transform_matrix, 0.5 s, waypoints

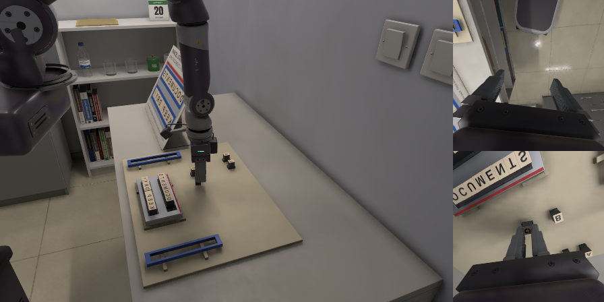R 169 -493 869, 0 1 -100, 100 4 0, 17. L 350 -17 1031, 0 0 -100, 0 100 0, 94. Base. Camera -559 -495 1381, 86 -8 -51, -9 -100 2
right matrix: -0.042 0.999 -0.001 0.169 0.999 0.042 0.005 -0.493 0.005 0.000 -1.000 0.869; gripper: 0.017
left matrix: -1.000 0.000 -0.002 0.350 0.000 1.000 0.002 -0.017 0.002 0.002 -1.000 1.031; gripper: 0.094
base: 0.000 0.000 0.000

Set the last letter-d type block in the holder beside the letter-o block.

right matrix: 0.105 0.994 0.000 0.117 0.994 -0.105 0.005 -0.463 0.005 0.000 -1.000 0.905; gripper: 0.012
left matrix: -1.000 0.000 -0.001 0.350 0.000 1.000 0.001 -0.016 0.001 0.001 -1.000 1.031
